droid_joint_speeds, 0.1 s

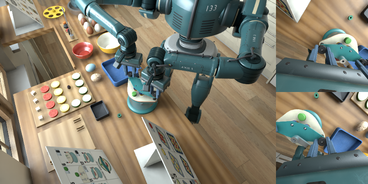R joints 110 56 -112 129 -85 79 65, 350 -206 151, 0 0 -100, 9 -100 0, 27. L joints 91 4 -92 88 91 -89 66, 415 -61 150, 0 1 -100, -30 -96 -1, 26. Torso joints 444. Base. Camera 921 92 869, -54 -25 -80, -38 92 -3

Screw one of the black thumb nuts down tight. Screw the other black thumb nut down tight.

[0.12, -0.03, -0.15, 0.00, 0.03, -0.08, 2.08, 0.78, 0.06, 0.00, -0.08, 0.02, 0.04, 0.08, -2.07, 0.78, 0.004, 0.000, 0.000, 0.00]
